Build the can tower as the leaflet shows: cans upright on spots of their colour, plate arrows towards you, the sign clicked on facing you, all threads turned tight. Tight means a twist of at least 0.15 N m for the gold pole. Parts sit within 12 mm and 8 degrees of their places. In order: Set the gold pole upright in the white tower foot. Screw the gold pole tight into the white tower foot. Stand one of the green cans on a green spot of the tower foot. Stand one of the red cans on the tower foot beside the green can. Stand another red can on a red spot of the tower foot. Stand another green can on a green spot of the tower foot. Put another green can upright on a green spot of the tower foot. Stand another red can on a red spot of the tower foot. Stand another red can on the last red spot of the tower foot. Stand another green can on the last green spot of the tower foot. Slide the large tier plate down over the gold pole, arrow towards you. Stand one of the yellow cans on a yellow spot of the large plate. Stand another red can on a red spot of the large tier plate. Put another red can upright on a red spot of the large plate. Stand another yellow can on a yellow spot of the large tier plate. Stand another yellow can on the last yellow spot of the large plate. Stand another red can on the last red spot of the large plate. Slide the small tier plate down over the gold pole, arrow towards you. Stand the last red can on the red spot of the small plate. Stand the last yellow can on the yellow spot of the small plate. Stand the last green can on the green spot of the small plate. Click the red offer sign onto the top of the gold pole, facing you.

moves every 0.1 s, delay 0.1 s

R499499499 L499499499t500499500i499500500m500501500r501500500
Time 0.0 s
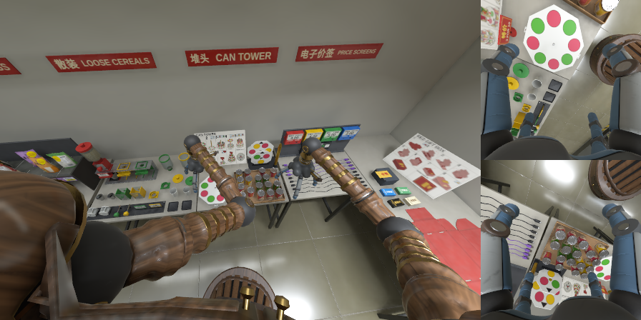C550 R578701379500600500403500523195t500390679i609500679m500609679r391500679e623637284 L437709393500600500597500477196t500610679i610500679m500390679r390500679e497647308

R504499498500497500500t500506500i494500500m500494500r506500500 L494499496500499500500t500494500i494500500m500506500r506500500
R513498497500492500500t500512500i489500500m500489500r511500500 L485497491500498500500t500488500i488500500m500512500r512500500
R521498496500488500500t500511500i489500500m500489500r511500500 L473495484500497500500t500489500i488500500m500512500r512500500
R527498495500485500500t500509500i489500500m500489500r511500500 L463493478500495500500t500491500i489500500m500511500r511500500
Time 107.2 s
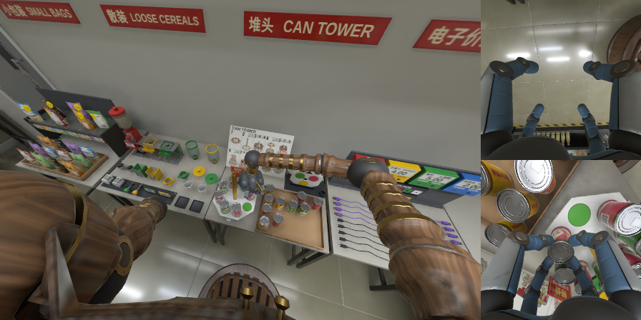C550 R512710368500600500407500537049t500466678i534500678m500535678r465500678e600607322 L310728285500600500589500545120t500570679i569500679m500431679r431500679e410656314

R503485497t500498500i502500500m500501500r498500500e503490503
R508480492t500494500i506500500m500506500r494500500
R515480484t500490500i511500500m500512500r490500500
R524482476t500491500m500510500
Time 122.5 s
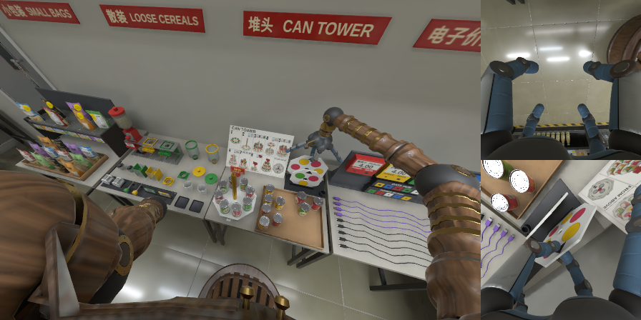C550 R603678403500600500526500596007t500486679i646500658m500513680r354500658e634593304 L310728285500600500589500545120t500570679i569500679m500431679r431500679e409656314

Rt500506499m500494499
Rt500506496i499500501m500489493r501500501
R501498499t500518487i494500505m500471479r505500504
R501495499t500529477i492500506m500457462r507500506
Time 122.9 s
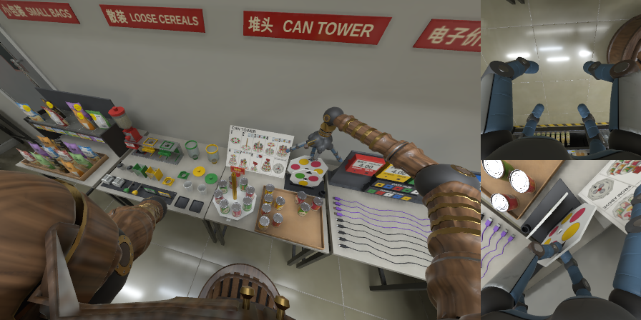C550 R603678403500600500526500596000t500490679i644500659m500509679r355500659e634593304 L310728285500600500589500545120t500570679i569500679m500431679r431500679e409656314

R501485499t500532474i492500506m500455458r508500506e500491503
R501477498t500531475i492500506r508500506e502487502
R500475498t500531476i492500506m500456459r508500506e501487503
R500478499i492500505r508500505
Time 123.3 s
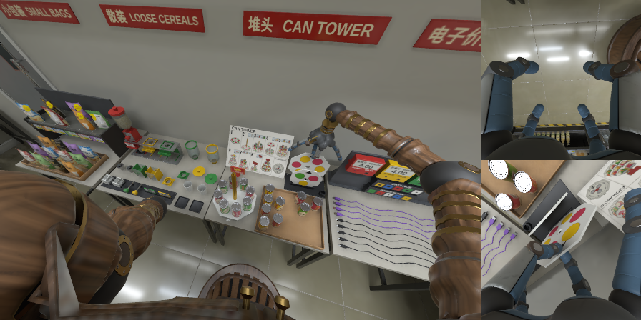C550 R603671403501600500526500596000t500491678i635500666m500508678r364500665e635590304 L310728284500600500589500545120t500570679i569500679m500431679r431500679e409656313

R501486499i492500505r508500505
Ri492500505r508500505
R501499499i492500505r508500505
Ri491500505r509500505
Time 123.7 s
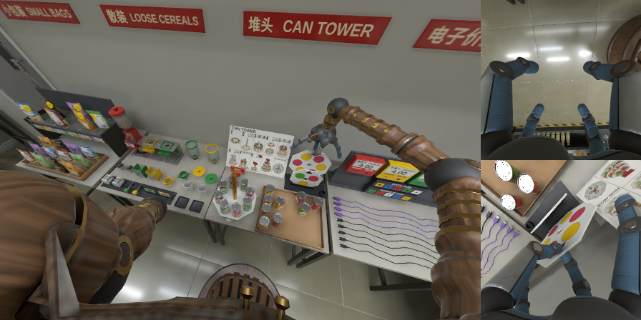C550 R603667403500600500526500596000t500491678i624500673m500508678r375500673e636587304 L310728284500600500589500545120t500570679i569500679m500431679r431500679e409656313

Ri492500504
hold
Ri496500502m500455459r504500502
R501498498
hold
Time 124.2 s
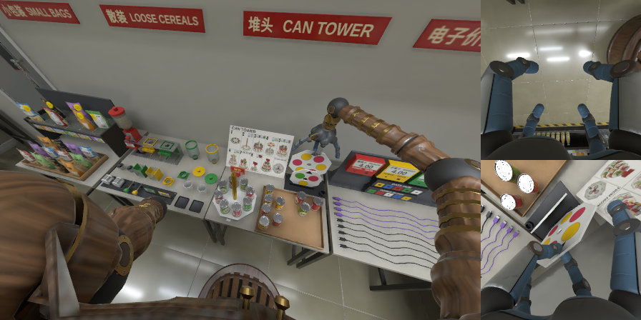C550 R603667403500600500526500596000t500491678i616500677m500508678r382500676e636587304 L310728284500600500589500545120t500570679i569500679m500431679r431500679e409656313

hold
hold
R498495492505500499500
R494491486511500497500
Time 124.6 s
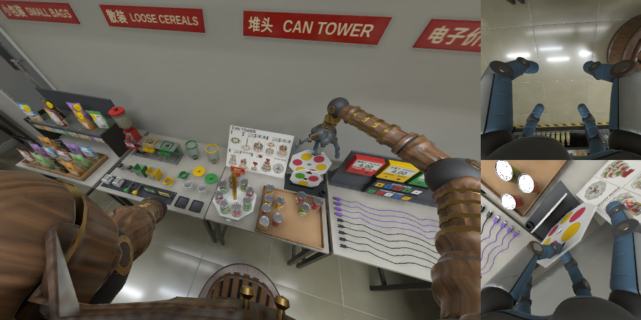C550 R602666402501600503526497596000t500491678i615500677m500508678r384500677e638587302 L310728284500600500589500545120t500570679i569500679m500431679r431500679e409656313

R489488480515500496500
R485486477517500496500e524500471
R482487476518500496500e521501472
R479488477518500496500e517505474
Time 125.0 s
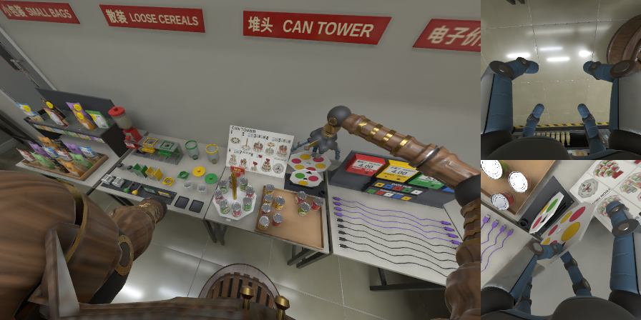C550 R596660395508596527525472592000t500491678i615500677m500508678r384500677e649587289 L310727285500600500589500545120t500570679i569500679m500431679r431500679e409656314

R474490478518500496500e511508480
R470491478517500496500
R465493478517500495500
R461494478518500495500
